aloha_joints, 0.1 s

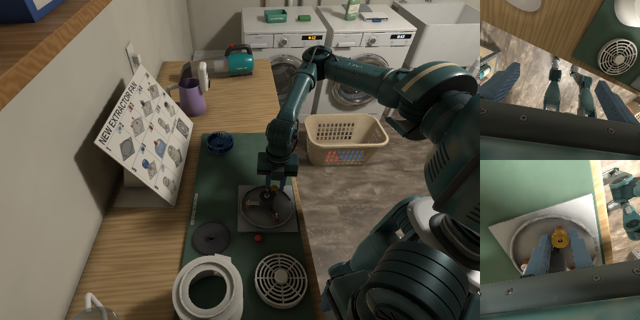R joints 80 68 -94 120 -100 80 162, 375 -287 53, 0 0 -100, -94 34 0, 29. L joints 115 41 -99 100 -70 94 -122, 449 172 261, 0 0 -100, 0 -100 0, 110. Torso joints 465. Base. Camera 605 225 709, -17 -69 -70, -97 25 -2
[2.010, 0.710, -1.736, 1.743, -1.224, 1.637, -2.123, 1.00, 1.392, 1.195, -1.638, 2.097, -1.748, 1.398, 2.833, 0.26, 0.465, 0.000, 0.000, 0.000]

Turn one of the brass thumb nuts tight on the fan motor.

[2.010, 0.710, -1.736, 1.743, -1.224, 1.637, -2.123, 1.00, 1.387, 1.195, -1.632, 2.096, -1.747, 1.400, 2.364, 0.26, 0.465, 0.000, 0.000, 0.000]
